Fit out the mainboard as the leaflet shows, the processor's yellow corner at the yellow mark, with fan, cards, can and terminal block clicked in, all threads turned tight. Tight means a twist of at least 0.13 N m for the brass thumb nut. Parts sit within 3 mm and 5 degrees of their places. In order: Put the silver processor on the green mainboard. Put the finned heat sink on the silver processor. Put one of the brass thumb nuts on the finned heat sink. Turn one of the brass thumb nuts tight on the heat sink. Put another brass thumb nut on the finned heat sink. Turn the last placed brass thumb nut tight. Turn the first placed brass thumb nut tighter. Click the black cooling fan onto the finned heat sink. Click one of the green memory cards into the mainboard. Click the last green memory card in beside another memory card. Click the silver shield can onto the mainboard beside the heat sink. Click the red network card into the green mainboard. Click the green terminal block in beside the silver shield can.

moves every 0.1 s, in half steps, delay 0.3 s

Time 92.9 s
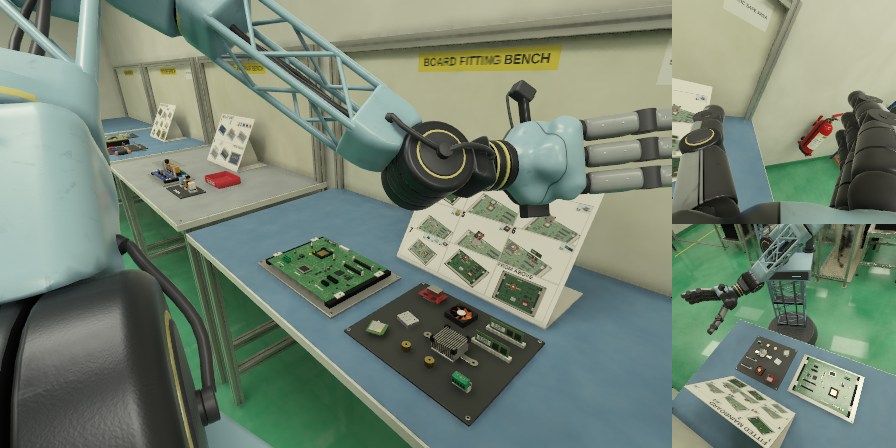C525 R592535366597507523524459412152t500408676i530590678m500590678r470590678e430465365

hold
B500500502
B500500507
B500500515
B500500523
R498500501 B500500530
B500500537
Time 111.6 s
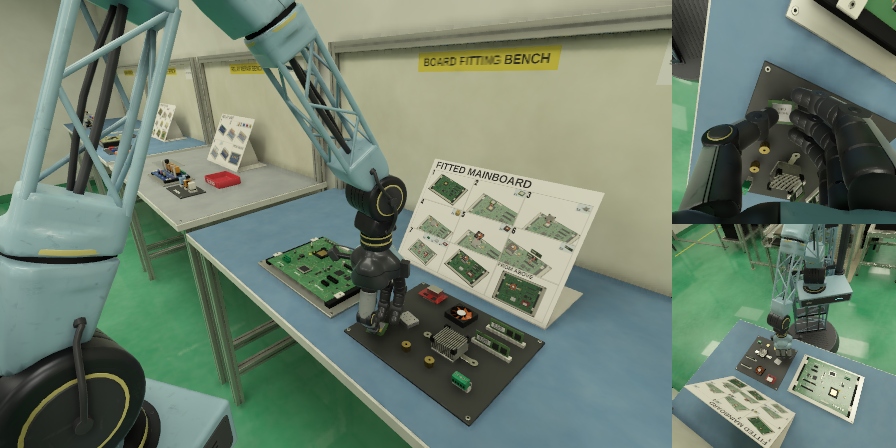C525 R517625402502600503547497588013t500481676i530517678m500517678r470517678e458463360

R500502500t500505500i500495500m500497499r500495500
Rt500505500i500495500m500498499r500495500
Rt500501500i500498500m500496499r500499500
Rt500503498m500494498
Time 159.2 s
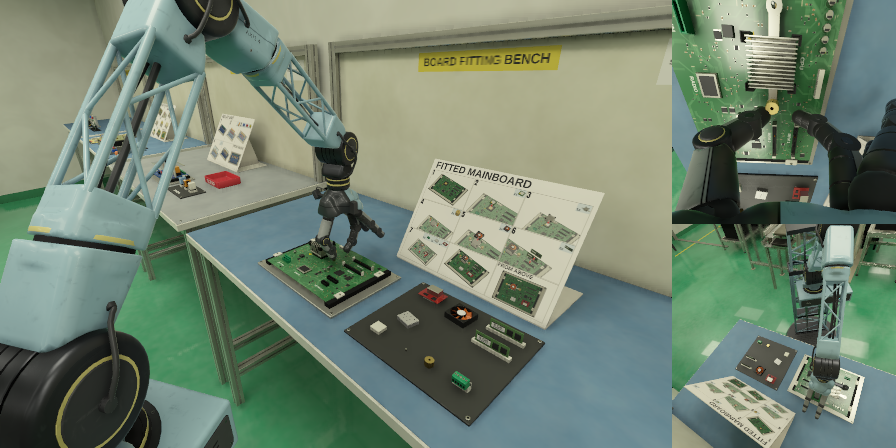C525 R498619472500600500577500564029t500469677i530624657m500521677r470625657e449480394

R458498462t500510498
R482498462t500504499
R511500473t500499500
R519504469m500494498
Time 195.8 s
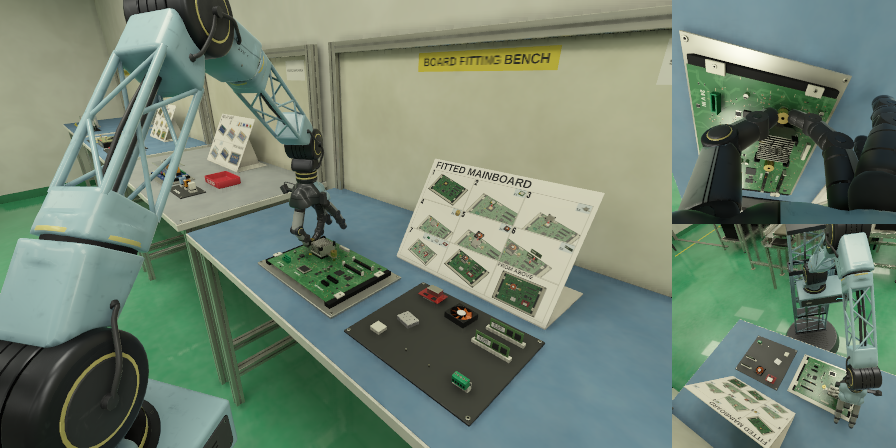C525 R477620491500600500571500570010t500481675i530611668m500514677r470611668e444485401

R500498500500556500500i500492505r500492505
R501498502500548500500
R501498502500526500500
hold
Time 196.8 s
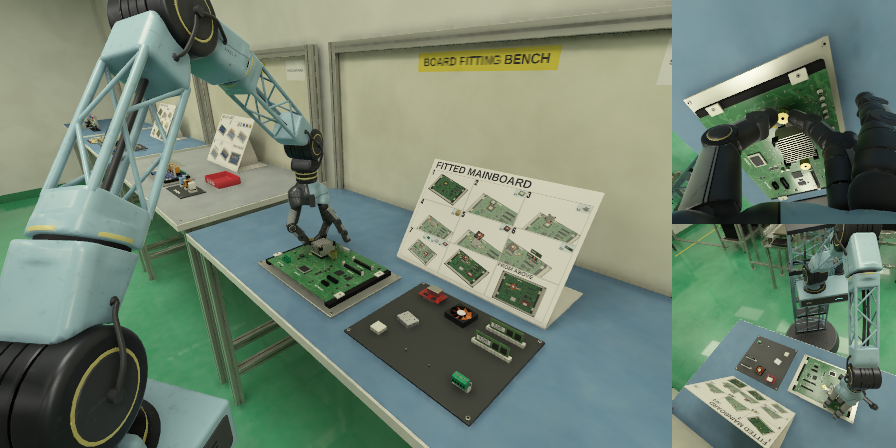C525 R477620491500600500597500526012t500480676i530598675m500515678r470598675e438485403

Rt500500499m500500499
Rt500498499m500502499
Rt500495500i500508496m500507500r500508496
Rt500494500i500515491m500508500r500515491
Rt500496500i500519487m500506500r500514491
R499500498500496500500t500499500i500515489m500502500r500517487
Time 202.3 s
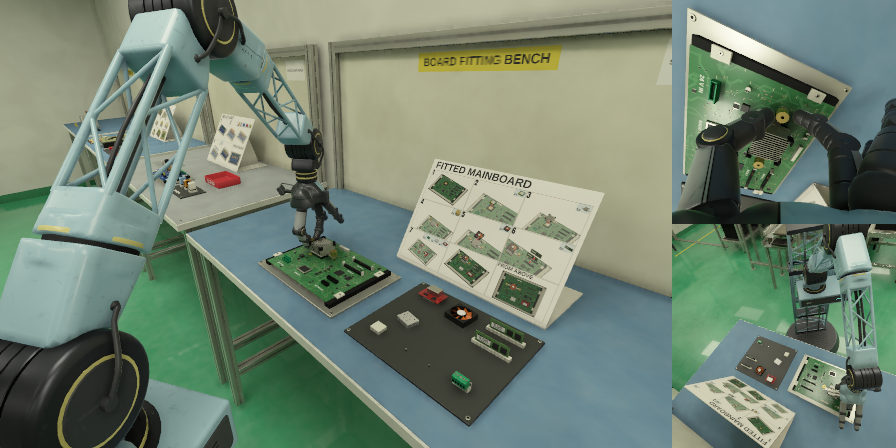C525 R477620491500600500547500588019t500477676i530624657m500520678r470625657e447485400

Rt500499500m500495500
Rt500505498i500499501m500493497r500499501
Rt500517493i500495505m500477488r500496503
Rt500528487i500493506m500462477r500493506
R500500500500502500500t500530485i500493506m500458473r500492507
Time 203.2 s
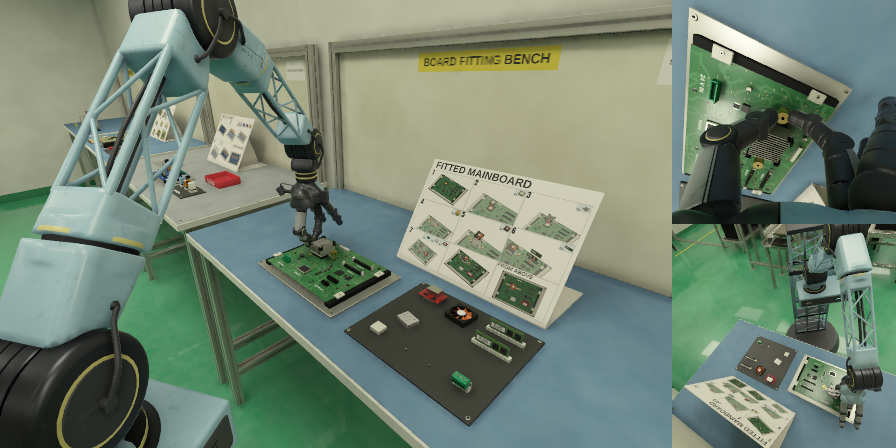C525 R477620491500600500552500585010t500481675i530617663m500514677r470617664e447485401

R502498499500558500500i500492505r500492505
R502498499500558500500i500492505r500496503
R500498500500558500500i500492505r500495503
R498498505500554500500
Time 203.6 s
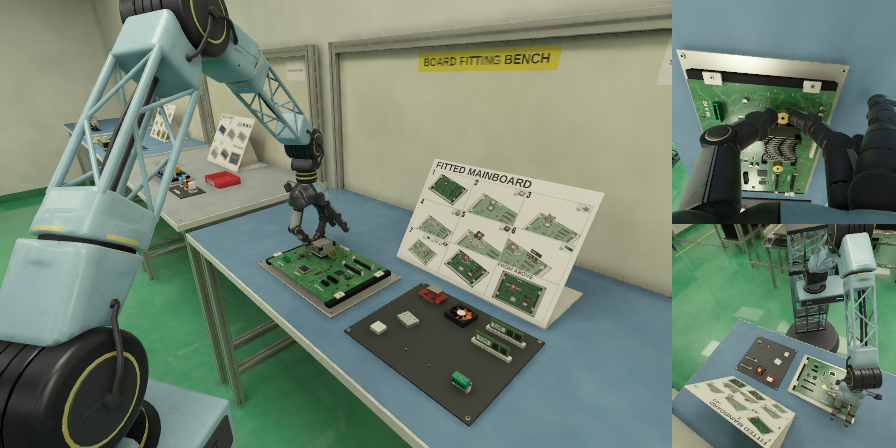C525 R477620491500600500581500559011t500480675i530607670m500514677r470606671e443485402

R498498505500536500500m500459475r500501499
R498498505
hold
hold
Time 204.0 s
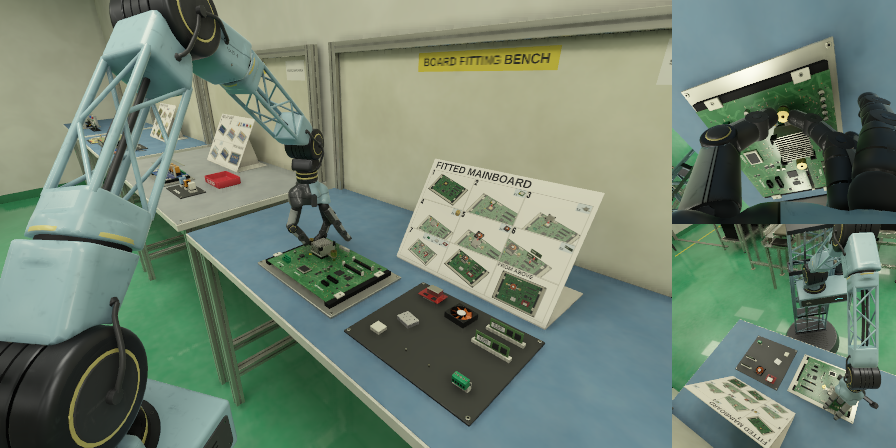C525 R478620491500600499596500527010t500481675i530600675m500514677r470598676e439485403

Rt500516493m500476488r500503498
Rt500502499m500497499r500499501
R501500502t500499500m500500501
Rm500501500
Rt500499500
Rm500500499
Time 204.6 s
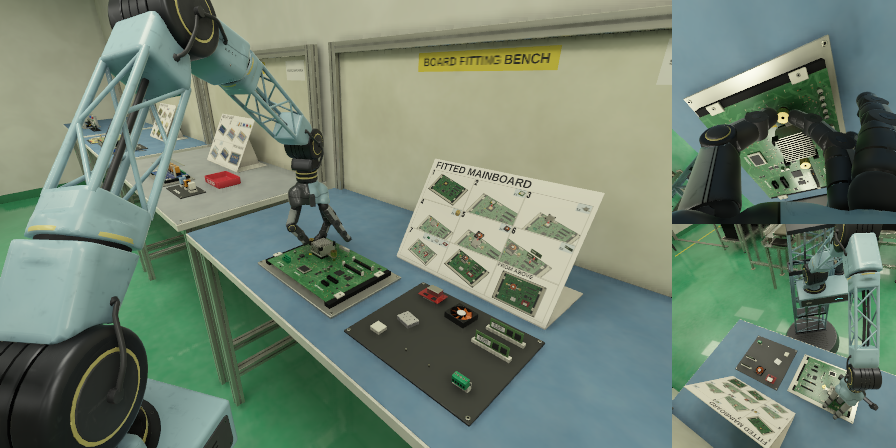C525 R477620491500600499597500526013t500479675i530600675m500515677r470601675e438485403

Rt500496500i500505497m500505500r500504497
Rm500505500
Rt500496500m500505500
Rt500498500i500509494m500503500r500509495
R500498500500484500500t500500501i500514490r500514491
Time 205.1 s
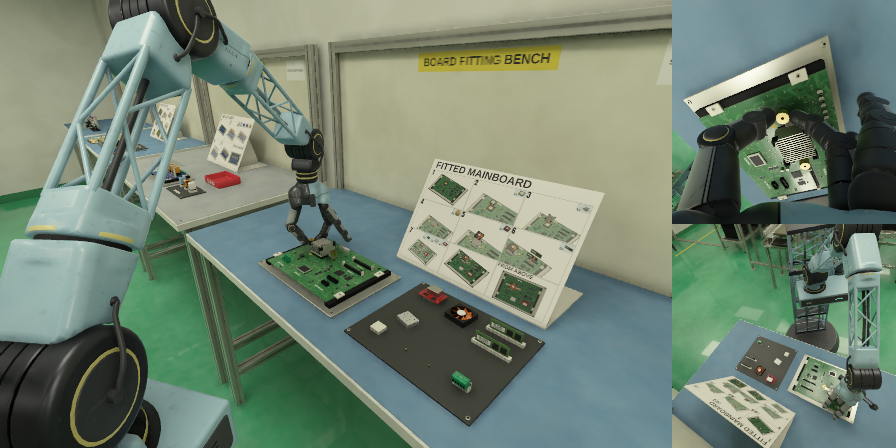C525 R478620491500600500597500526020t500476675i530603673m500519677r470603673e439486403

R500498500500446500500i500515490m500502501r500515489
R500500500500414500500i500513490r500512490
R500500500500400500500i500508493r500508493
R498500501500402500500t500502500i500506495m500499500r500506495
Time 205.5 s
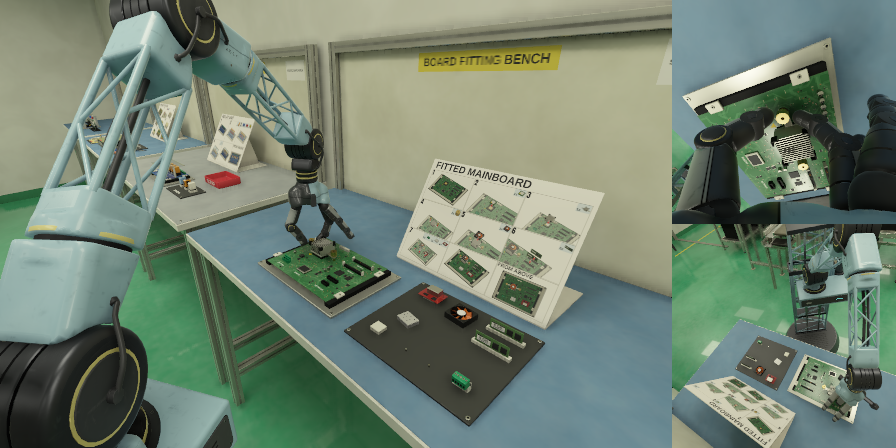C525 R478620491500600500591500541024t500474676i530615665m500522678r470615665e440485403

R498500501500436500500t500505500m500495500
R500500500501474502500t500506500
Rm500495500
Rt500501500m500495500
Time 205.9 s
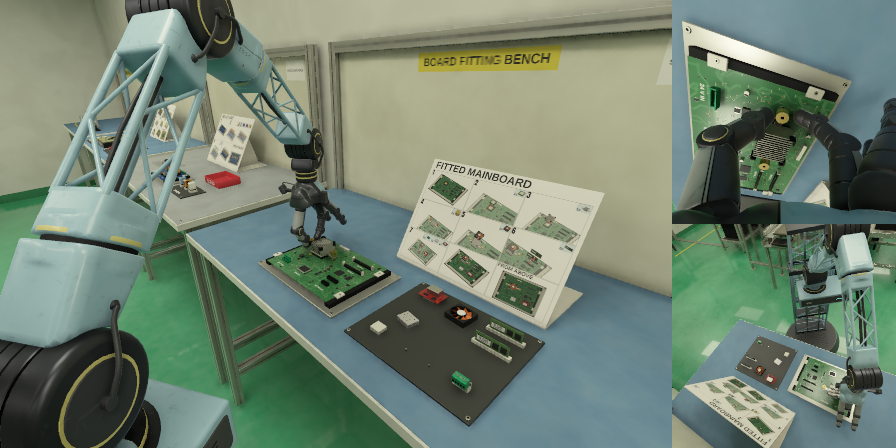C525 R477620491501600500549500587023t500476676i530625657m500522678r470625657e447485400

Rm500495500
Rt500500499m500495500
Rt500506498m500494498
Rt500518493i500497503m500478489r500497503
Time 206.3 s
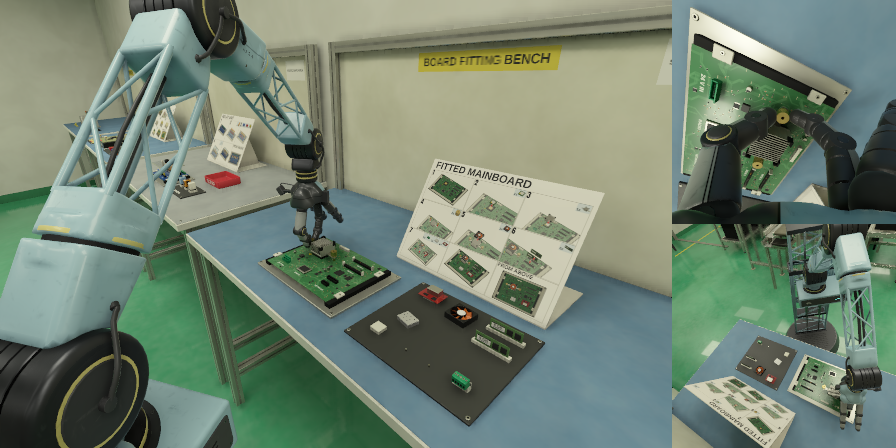C525 R477620491500600500548500588015t500478677i530625657m500516679r470625657e448485400

Rt500528487i500493506m500463478r500493506
R500500500500502500500t500532484i500491508m500458473r500493506
R500498500500520500500i500492507m500458473r500492506
R502498499500542500500i500492506r500492506
R502498499500554500500i500492506r500492506
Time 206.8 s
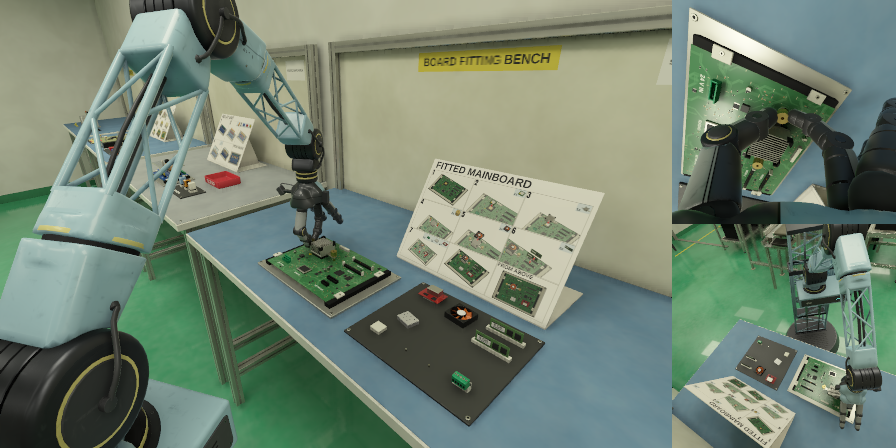C525 R477620491500600500548500587010t500481676i530620662m500514677r470620662e448485400

R500498500500556500500i500494504r500492505
R500498500500556500500r500492505
R500498500500558500500i500499500r500492505
R502498499500558500500r500492505
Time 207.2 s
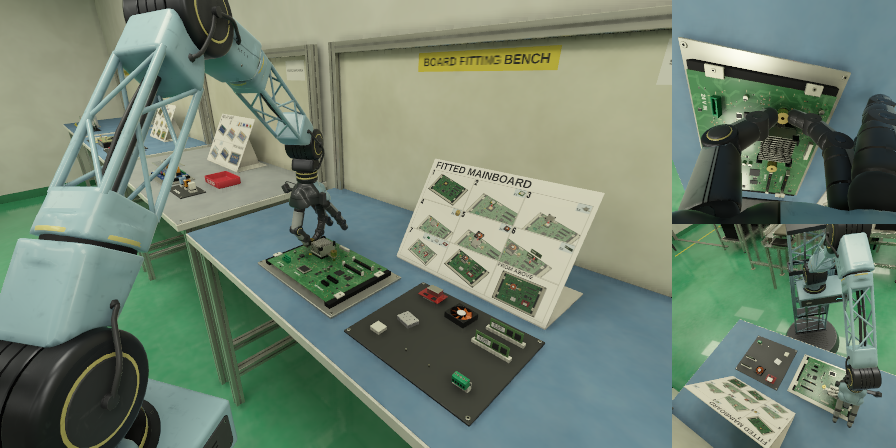C525 R477620491500600500574500567010t500481675i530609670m500514677r470611668e444485401

R500498500500556500500
R500498500500538500500
hold
hold
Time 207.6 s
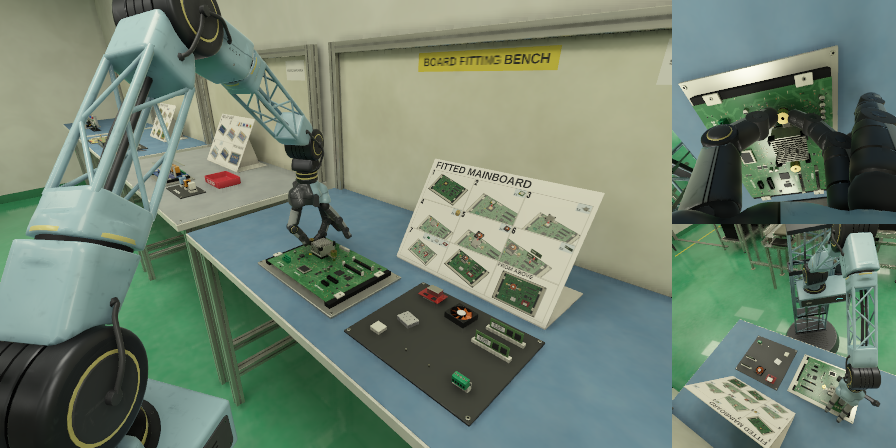C525 R477620491500600501595500533010t500481676i530602674m500514677r470601674e440485403

Rt500525488i500506497m500465480
R500498500498502501500t500510496i500502499m500485494
Rt500499500i500499500m500500501
Ri500497502m500501500
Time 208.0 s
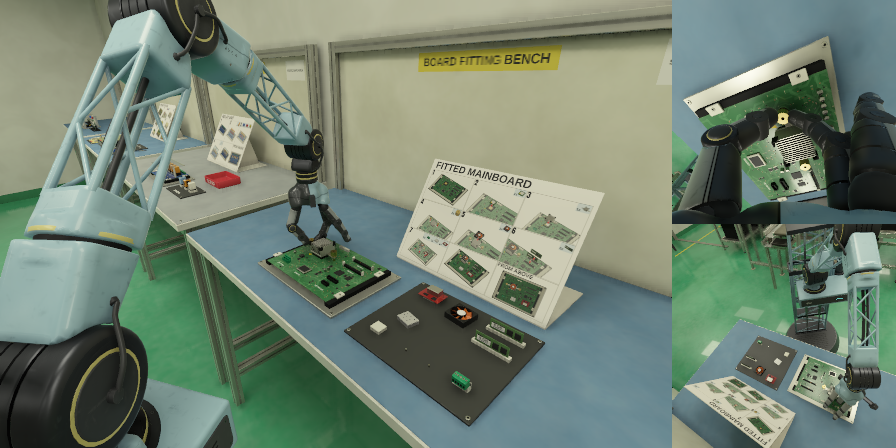C525 R477620491500600501596500527010t500481675i530603674m500514677r470600675e439485403

Rt500499500
Ri500497502m500500499
Rt500498499i500504498m500503499r500505497
Rt500493500i500509494m500508500r500510494
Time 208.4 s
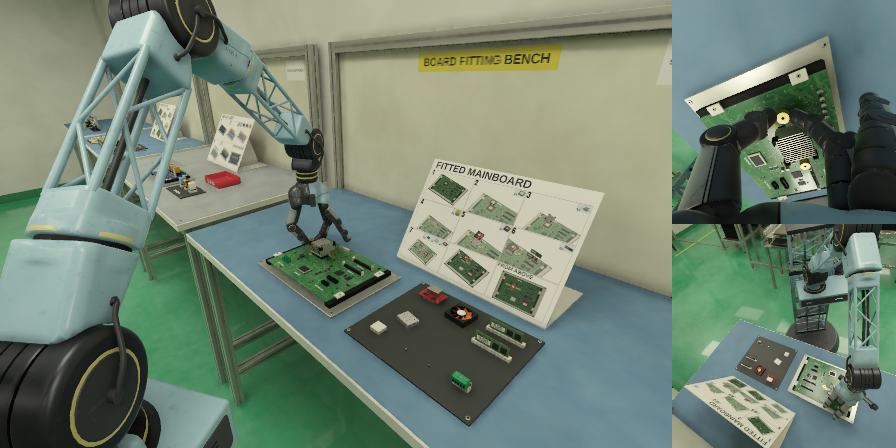C525 R477620491500600500597500526015t500479676i530603674m500516678r470600675e439485403

Rt500492500i500513491m500509500r500514491
Rt500494500i500517488m500507500r500514490
R500498500t500499500m500502500r500513491
R500488500500488500500i500510493r500511491
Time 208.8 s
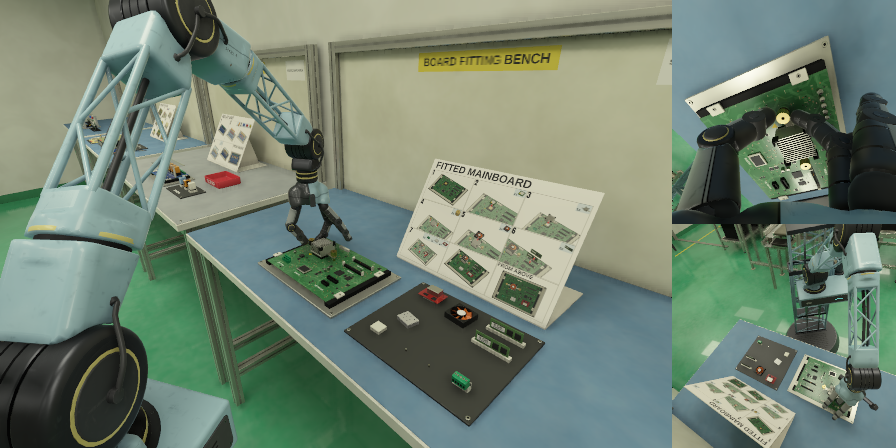C525 R477620491500600500597500526025t500474676i530607671m500522678r470608670e439485403

R500478500500474500500i500505496r500508493
R502470499500466500500i500505495
R500470500500466500500i500506495r500503498
R498480501500476500500
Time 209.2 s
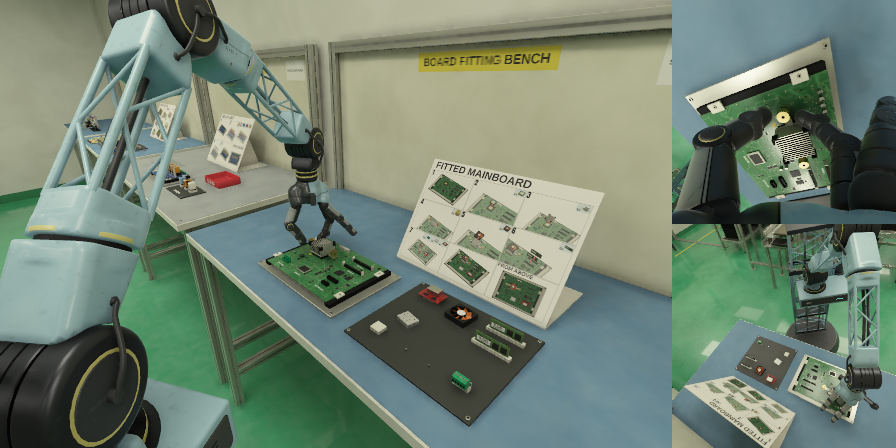C525 R477618491500600500594500534029t500472676i530619662m500525678r470622659e439484402

hold
R500500500
hold
R502498499
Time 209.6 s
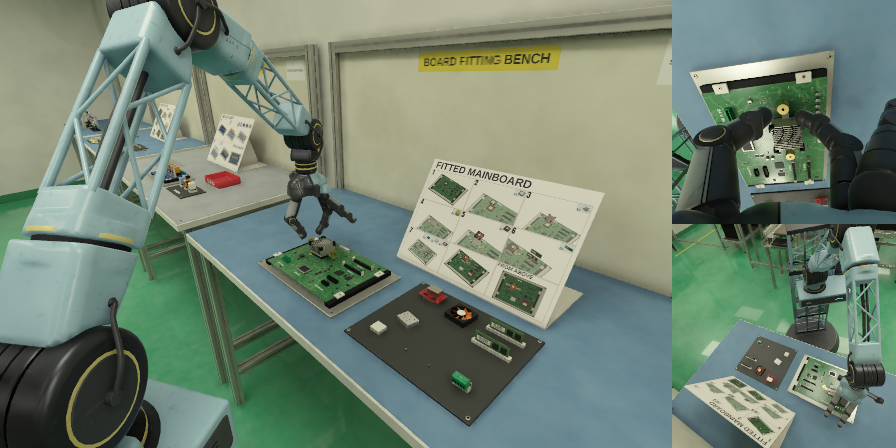C525 R477614491500600500587500549029t500473676i530625657m500525678r470625657e441483400

R506484493504498498500
R512468483505494497500
R531460459509482496500
R552468433507468497500
R566492420501458497500
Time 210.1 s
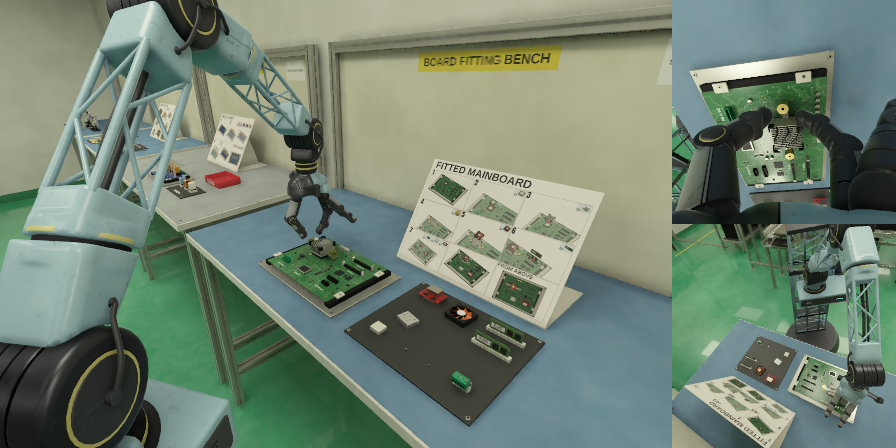C525 R478612490500600501586499550029t500473676i530624657m500525678r470625657e441480397

R566516420494458501500
R545538445490470502500
R526542470492486502500
R510528489495496503500
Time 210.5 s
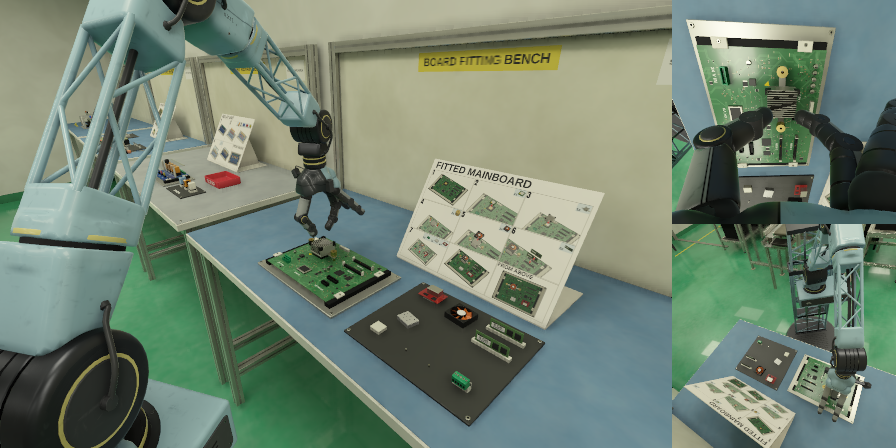C525 R489608477502600505572495569029t500473676i530624657m500525678r470625657e447474386

hold
R502500499
hold
hold
